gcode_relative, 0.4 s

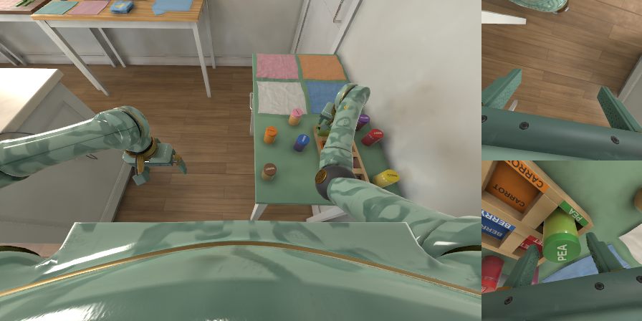R 568 -386 889, 28 -20 -94, 57 82 0, 68. L 322 242 964, 0 0 -100, -1 100 0, 110. Base. Head 0 62. Camera 106 0 1433, 47 0 -88, 0 -100 0

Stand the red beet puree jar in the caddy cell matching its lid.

T1 G91 G1 X-5.4 Y-28.9 Z35.9 A-1.0 B-1.1 C-2.5 S68.2
